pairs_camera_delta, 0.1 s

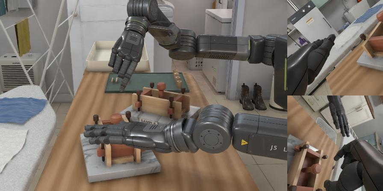R -54 -34 932, -32 90 29, -2 30 -95, 32, tips 15 14 125, 15 79 126, 6 43 74, -10 41 66, -21 39 59. L -38 144 750, -45 76 48, 81 57 -14, 29, tips 55 -104 74, 26 -141 101, 4 -155 100, -17 -145 97, -40 -123 85. Base. Camera 506, 0 -94 -35

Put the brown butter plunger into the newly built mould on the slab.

R: position x=+24 y=-20 z=+29 rotation rx=+0.0 ry=+0.0 rz=-0.2 grip=+1 thumb thumb_x=+0 thumb_y=+0 thumb_z=+0 index index_x=+0 index_y=+0 index_z=+0 middle middle_x=+0 middle_y=+0 middle_z=+0 ring ring_x=+0 ring_y=+0 ring_z=+0 little little_x=+0 little_y=+0 little_z=+0 | L: position x=+0 y=-1 z=+1 rotation rx=-0.1 ry=+0.0 rz=+0.0 grip=+1 index index_x=+0 index_y=-3 index_z=-4 middle middle_x=+0 middle_y=+0 middle_z=+0 little little_x=+0 little_y=+0 little_z=+1
